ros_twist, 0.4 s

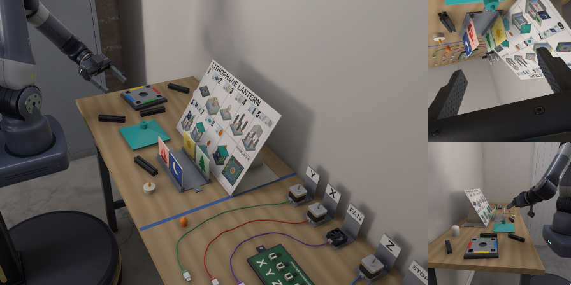R 375 26 185, 47 -74 -48, 85 53 2, 84. Base. Camera 71 -1210 850, 41 69 -59, 88 -48 5

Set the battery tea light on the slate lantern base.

twist: {linear: {x: -0.010, y: -0.233, z: -0.068}, angular: {x: 0.28, y: 0.18, z: -0.26}}
gripper: {position: 0.067}
cmd_vel: {linear: {x: 0.000, y: 0.000}, angular: {z: 0.000}}
